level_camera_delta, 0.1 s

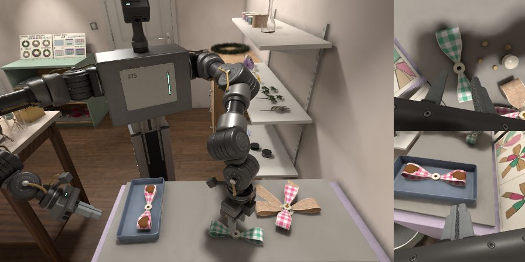R -333 581 465, 76 64 6, 28 -25 -93, 3. L 97 607 442, 0 100 1, 67 0 74, 41. Base. Camera 688, -2 53 85, 100 4 0

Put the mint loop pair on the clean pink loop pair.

R500500500500500500503 L500507501500500500500 B500500500
